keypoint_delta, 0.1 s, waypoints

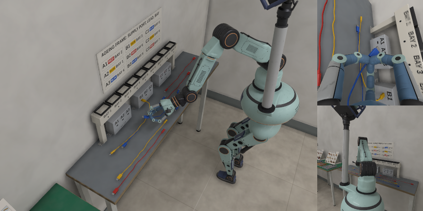R -50 1059 1022, -86 44 -25, -45 -43 79, 0, tips 0 -9 133, 5 3 131, -8 6 133. Base. Camera 1178, 0 69 72, 100 0 0

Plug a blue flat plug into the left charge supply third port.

R497500491494503520495499530t500514489i483490484m519488482 B500500500
